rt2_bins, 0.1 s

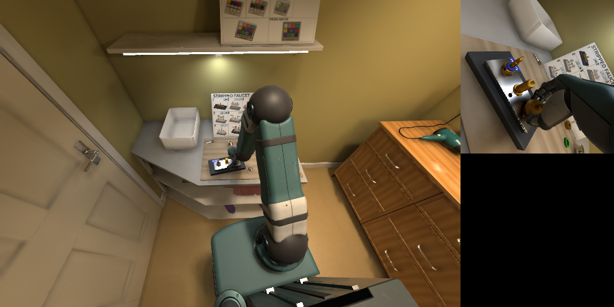R 542 15 71, 6 -19 -98, 96 27 1, 28, tips 15 26 124, 25 69 125, 6 70 125. Base. Head -12 52. Camera 14 158 821, 61 -13 -78, -21 -98 0

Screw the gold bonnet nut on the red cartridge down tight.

0 128 127 128 150 130 98 222 128 128 128 128 128 128 128 128 128 128 128 128 128 128
